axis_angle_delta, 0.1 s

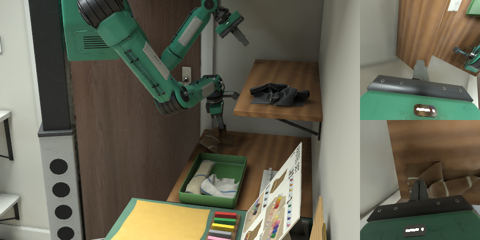R 543 161 870, 25 14 -96, -26 -94 -21, 3. L 626 121 1234, 63 -24 -74, -70 23 -68, 0. Base. Camera 113 -1744 1629, 12 93 -35, 99 -13 -1

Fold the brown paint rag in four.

right position: 0.9 1.5 -0.7; rotation: 0.72 -0.40 0.57 1.1; gripper: 0.3
left position: 0.0 0.0 0.0; gripper: 0.4
base: 0.0 0.0 0.0
